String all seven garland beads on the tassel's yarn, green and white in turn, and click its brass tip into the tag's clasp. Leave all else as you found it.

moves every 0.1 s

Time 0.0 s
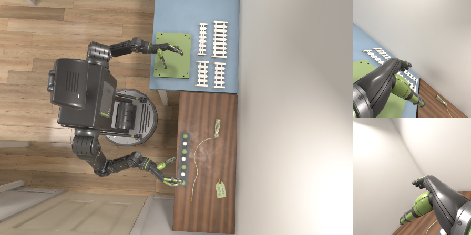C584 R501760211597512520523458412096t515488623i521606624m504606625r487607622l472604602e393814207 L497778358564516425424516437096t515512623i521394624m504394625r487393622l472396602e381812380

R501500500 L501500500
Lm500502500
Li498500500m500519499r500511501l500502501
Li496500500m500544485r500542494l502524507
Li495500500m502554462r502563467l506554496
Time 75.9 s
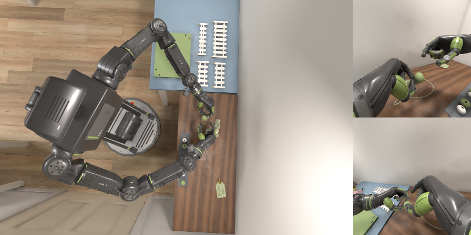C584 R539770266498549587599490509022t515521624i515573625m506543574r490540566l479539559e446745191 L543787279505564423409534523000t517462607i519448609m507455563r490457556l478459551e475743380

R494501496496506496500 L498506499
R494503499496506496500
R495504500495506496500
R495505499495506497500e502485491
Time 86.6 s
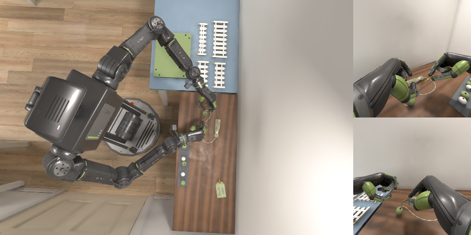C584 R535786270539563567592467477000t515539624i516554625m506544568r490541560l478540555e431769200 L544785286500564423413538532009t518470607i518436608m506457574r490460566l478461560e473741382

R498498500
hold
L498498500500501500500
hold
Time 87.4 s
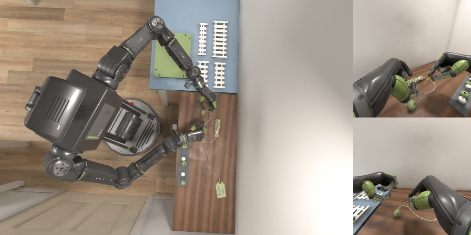C584 R535786270539564566592467478000t516539625i517555626m506544567r490541560l478540555e431769199 L544785286499564423413538533009t518470607i518436608m506457574r490460566l478461560e473740382

hold
hold
hold
hold
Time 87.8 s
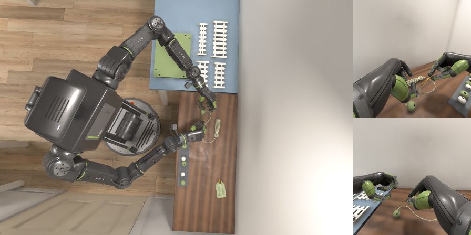C584 R535786270539564566592467478000t516539625i517555626m506544567r490541560l478540555e431769199 L544785286499564423413538533009t518470607i518436608m506457574r490460566l478461560e473740382

hold
hold
L498503495496498503500
L496508491492497507500
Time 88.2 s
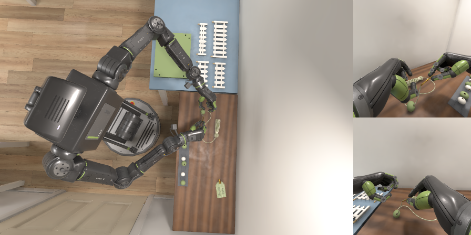C584 R535786271539564566592467478000t516539625i517555626m506544567r490541560l478540555e431769199 L543786285498562422412537531009t518470607i518436608m506457574r490460566l478461560e473742382

L496509489490497509500
L496508489490497509500
L495509490491497508500e492523490
L496508491492497507500
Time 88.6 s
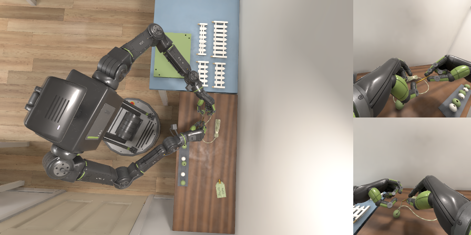C584 R535786270539564566592467478000t516539625i517555626m506544567r490541560l478540555e431769199 L542790281494549413407528522009t518470607i518436608m506457574r490460566l478461560e470752378

L497504494495498505500
hold
hold
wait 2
L499500498t500499499i500502499
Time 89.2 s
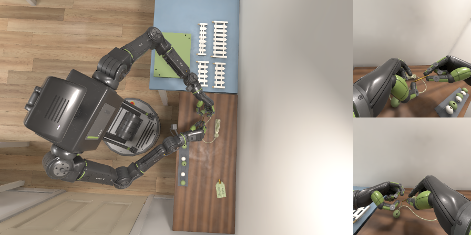C584 R535786271539564566592467478000t516539625i517555626m506544567r490541560l478540555e431769200 L542791279494545411405525519009t518470607i518436608m506457574r490460566l478461560e469754376

L499502495t500497499i500503499m500500498r500500498l501499498
L498503492500500499500t500499499i500501499m500500501r499500500l501500500
L498503491t500498499i500502499m500500498r500500498l500500499
Lt500500501i500500501m500500501r500500501l500500501
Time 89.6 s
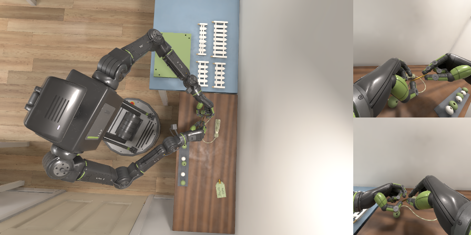C584 R535786271539564566592467478000t516539625i517555626m506544567r490541560l478540555e431769200 L541793276494545411405526519006t518468606i518438607m506457573r490460565l479461559e470757374

Lt500499500i500502500m500499500r501500500l500500499
Lt500499500i500502500m500500498r500499498l500500498
Lt499500500i500501500m500500501r500500501l500500501
Lt500496501i501504501
Li501504501
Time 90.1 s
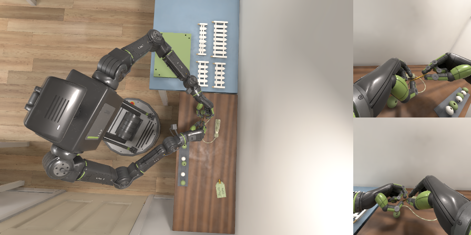C584 R535786271539564566592467478000t516539625i517555626m506544567r490541560l478540555e431769200 L541793276494545411405526519003t517466606i518440608m506457573r490460565l478461559e470757374

Li500505500
Lt500498500i500506500
Li501506499
Lt500498499
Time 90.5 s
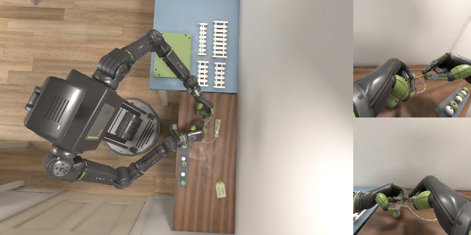C584 R535786270539564566592467478000t516539625i517555626m506544567r490541560l478540555e431769200 L541793276494545411405526519000t518463607i519446609m506457574r490460566l478461560e470757374

Lt500501499i500502499
Lt500497497i500504497m500500498r500500498l501500498
Lt501493495i501507495m500500497r500500497
Lt501492495i502507495m500500497r500500497l501500497
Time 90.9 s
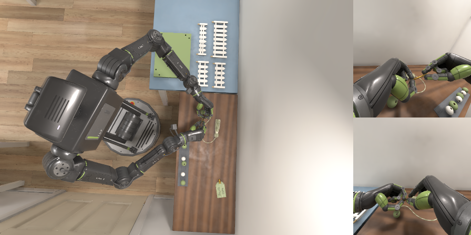C584 R535786270539564566592467478000t516539625i517555626m506544567r490541560l478540555e431769200 L541793276494545411405526519000t518463605i519449607m506457572r490460564l479461558e470757374

Lt501491496i502508496m500500497r500500497
Lm500500497r500500497l501500497
Lm500500497r500500497
Lm500500497r500500497l500500498
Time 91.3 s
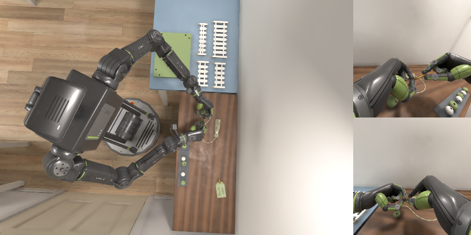C584 R535786270539564566592467478000t516539625i517554626m506544567r490541560l478540555e431769200 L541793276494545411405526519000t517463606i519449608m506457568r490460561l479461555e470757374

Lt501494497i501505497m500500497r500500497l500500498
Lt501497498i501503498m500500497l500500498
Lm500500497r500499498l500499498
Lm500499498
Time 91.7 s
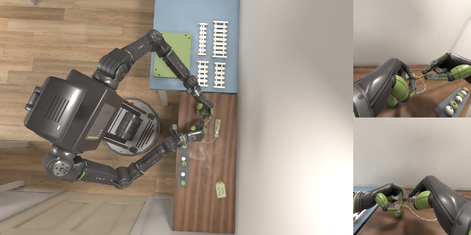C584 R535786270539564566592467478000t516539625i517554626m506544567r490541560l478540555e431769200 L541793276494545411405526519000t518463606i520449608m506456565r491460558l479460553e470757374

Lr499498499l500499499
hold
hold
hold
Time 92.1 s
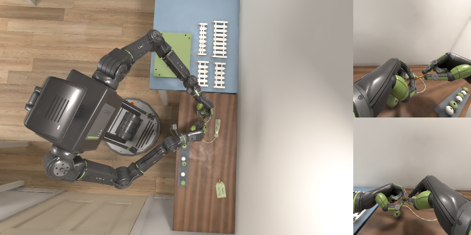C584 R535786270539564566592467478000t516539625i517554626m506544567r490541560l478540555e431769200 L541793276494545411405526519000t518463606i520449608m506456563r490458557l479459552e470757374

hold
hold
hold
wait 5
Rt500504498i500496498
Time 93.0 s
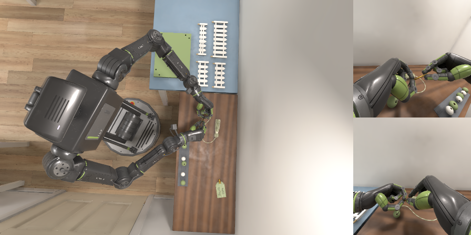C584 R535786270539564566592467478000t516539625i517554626m506544567r490541560l478540555e431769199 L541793276494545411405526519000t518463606i520449608m506456563r490458557l478459552e470757374

Rt500501500i500499500
Rt500499500i500501500
Rt500497500i500503500
Rt501495500i500505500
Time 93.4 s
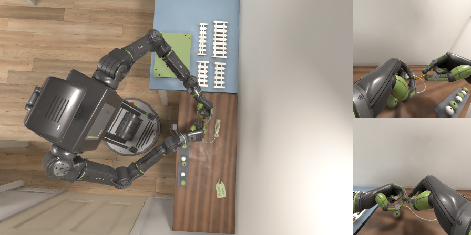C584 R535786270539564566592467478000t515537625i516556626m506544567r490541560l478540555e431769199 L541793276494545411405526519000t518463606i520449608m506456563r490458557l478459552e470757374

Rt500484499i499516499m500500502r500500502l500500502
Rt500484499i499516499m500501503
Rm500501504
Rm500500502r500500502l501500502
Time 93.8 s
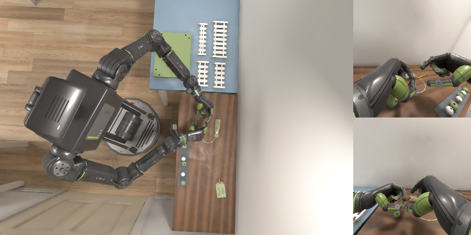C584 R535786270539564566592467478023t515521624i515572625m506544571r490541562l478540556e431769200 L541793276494545411405526519000t518463606i520449608m506456563r490458557l478459552e470757374

Rt500499500m500500502
Rm500500502r500500502
Rr500500502l500500501
R498498498 L500499502
R493494491498500502500m500499501r500500502l500499501 L504498512502500500500
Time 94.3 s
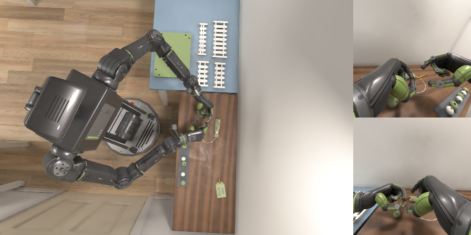C584 R535786270539564566592467478023t515521624i515573625m506544573r490541565l478540559e431769199 L542793277494545411405526519000t518463606i520449608m506456564r490458557l478459552e470757374

R487491483495500504500r500499501 L508496524504499500500
R483497480491499507500 L511489535506499499500
R481506480488498509500 L513483540508498499500
R481509480487497511500 L512483536507498499500t502496498r500499500l500499500
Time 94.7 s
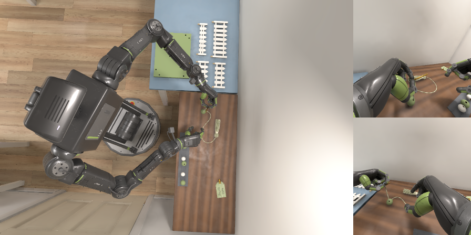C584 R527787261530577556596475484023t515521624i515573625m506543574r490540566l478539559e431764189 L548789293497554416405525520000t518463606i520449608m506456564r490458557l478459552e471745381

R481510481486498511500e506479479 L509486528506499499500
R481510481486498511500 L504492516
R481511481487498511500
R481512481487498511500
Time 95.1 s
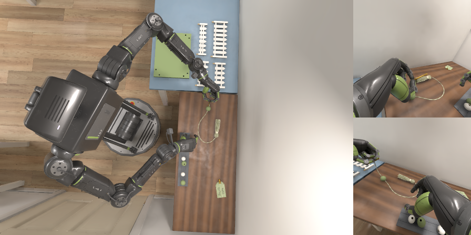C584 R518792252514591539599489491023t515521624i515573625m506543574r490540566l478539559e432757181 L549787299497557418405524520000t519463606i520449608m506456564r490458557l478458552e471738385

R482513482487497511500 L499498499
R486518486489498509500
R490523491492499506500
R494523495496499503500
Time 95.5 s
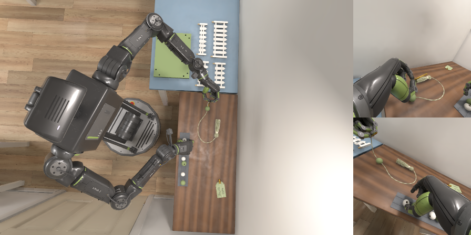C584 R513802246502597526600500494023t515521624i515573625m506543574r490540566l478539559e433754180 L550787299497557418405524520000t519463606i520449608m506456563r490458557l478458552e471738385

R497520498
R499512500
hold
hold
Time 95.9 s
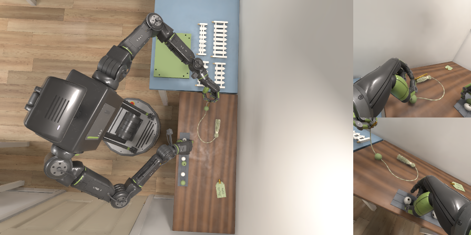C584 R513806246501597526600500495023t515521624i515573625m506543574r490540566l478539559e432756181 L550786299497557418405524520000t519463606i520449608m506456563r490458557l478458552e471738385

hold
hold
hold
hold
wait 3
